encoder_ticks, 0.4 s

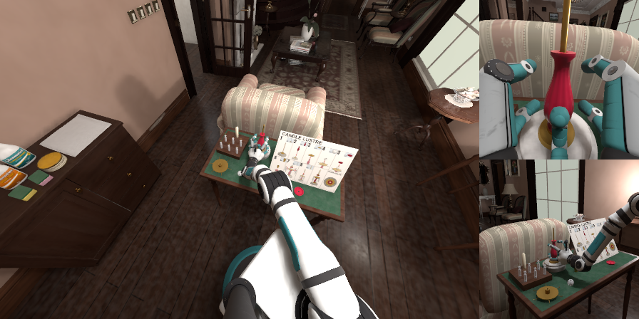R joints -59 90 58 -139 67 -60, 597 611 875, 93 38 2, 26 -59 -77, 67, tips 0 -63 147, 60 -20 147, 23 33 147, 13 -17 93, -38 -13 147. Torso joints 771. Base. Camera -7 240 1705, 40 38 -83, 69 -73 0
1372,3077,2709,470,2806,1366,67,0,-63,147,60,-20,147,23,33,147,13,-17,93,-38,-13,147,771,0,0,2048

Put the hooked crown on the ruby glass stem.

1360,3055,2759,474,2831,1381,68,0,-64,147,60,-20,147,23,33,147,13,-17,93,-38,-12,147,771,0,0,2048
